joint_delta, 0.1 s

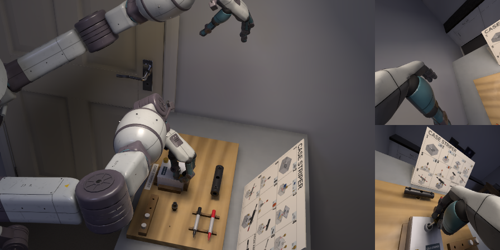R joints 142 26 -102 103 70 -104 123, 773 -55 94, 3 -2 -100, 65 -76 4, 0, tips 8 51 150, 33 65 153, 9 74 156. L joints 150 12 -67 37 53 -105 9, 939 195 477, -16 34 -93, -99 -4 15, 119, tips 21 14 152, 30 -130 154, 6 -130 154. Torso joints 294. Base. Camera 548 -1090 1157, 17 76 -63, 98 -17 6

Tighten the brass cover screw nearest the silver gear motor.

R504513498518485525463500t499500500m499501500 L500500500501500499501500t500500500 B500500500
